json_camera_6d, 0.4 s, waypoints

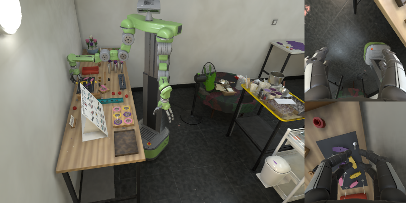R -761 -200 1969, -4 81 59, -100 -4 -1, 15, tips 18 -15 147, 18 16 147, -18 16 146, -18 -15 146. L 85 115 1517, -3 81 58, -81 -36 46, 126, tips 18 74 147, 18 -74 147, -18 -74 147, -18 74 147. Base. Camera 1122, 4 -81 -58
{"right": {"position": [-0.761, -0.200, 1.969], "rotation": [-0.018, 0.589, -0.808, -0.999, -0.041, -0.008], "gripper": 0.015, "thumb": [0.018, -0.015, 0.147], "index": [0.018, 0.016, 0.147], "middle": [-0.018, 0.016, 0.146], "ring": [-0.018, -0.015, 0.146]}, "left": {"position": [0.085, 0.115, 1.517], "rotation": [-0.588, 0.455, -0.668, -0.808, -0.364, 0.463], "gripper": 0.126, "thumb": [0.018, 0.074, 0.147], "index": [0.018, -0.074, 0.147], "middle": [-0.018, -0.074, 0.147], "ring": [-0.018, 0.074, 0.147]}, "base": [0.000, 0.000, 0.000]}

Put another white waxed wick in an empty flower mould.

{"right": {"position": [-0.761, -0.176, 1.988], "rotation": [-0.018, 0.589, -0.808, -0.999, -0.040, -0.007], "gripper": 0.015, "thumb": [0.018, -0.015, 0.147], "index": [0.018, 0.016, 0.147], "middle": [-0.018, 0.016, 0.146], "ring": [-0.018, -0.016, 0.146]}, "left": {"position": [0.085, 0.115, 1.517], "rotation": [-0.588, 0.455, -0.669, -0.808, -0.365, 0.463], "gripper": 0.126, "thumb": [0.018, 0.074, 0.147], "index": [0.018, -0.074, 0.147], "middle": [-0.018, -0.074, 0.147], "ring": [-0.018, 0.074, 0.147]}, "base": [0.000, 0.000, 0.000]}
